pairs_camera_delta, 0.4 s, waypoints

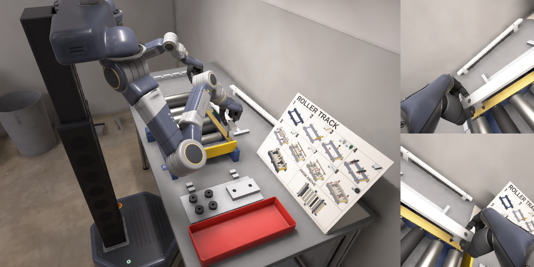R 119 -47 1113, 1 79 61, 93 -23 28, 9, tips 15 30 124, 15 63 125, 6 45 62, -10 43 55, -22 42 51. L -24 -271 1402, 1 79 61, -93 23 -28, 10, tips 15 -29 124, 15 -62 125, 6 -45 62, -10 -43 56, -22 -42 51. Base. Camera 794, -1 -79 -61

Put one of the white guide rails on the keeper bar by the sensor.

R: position x=+0 y=+8 z=+5 rotation rx=+0.1 ry=+0.0 rz=+0.0 grip=-9 thumb thumb_x=+2 thumb_y=+21 thumb_z=-7 index index_x=+3 index_y=-20 index_z=-7 middle middle_x=+0 middle_y=+0 middle_z=+0 ring ring_x=+0 ring_y=+0 ring_z=+0 little little_x=+1 little_y=-1 little_z=+1 | L: position x=+0 y=+8 z=+5 grip=-10 thumb thumb_x=+2 thumb_y=-21 thumb_z=-7 index index_x=+3 index_y=+19 index_z=-7 middle middle_x=+0 middle_y=+0 middle_z=+0 ring ring_x=+0 ring_y=+0 ring_z=+0 little little_x=+0 little_y=+0 little_z=+1
